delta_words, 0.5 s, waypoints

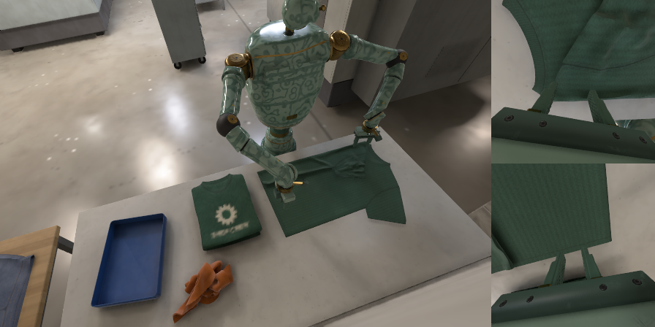R 109 952 491, 3 100 -9, 30 -9 -95, 30. L 575 1002 867, 0 100 -1, -100 0 0, 57. Base. Camera 1853, -6 79 61, 100 7 0

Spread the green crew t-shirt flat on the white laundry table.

R right 0 L right 13 up 5 near 12 cw 28 close 4 B500500500
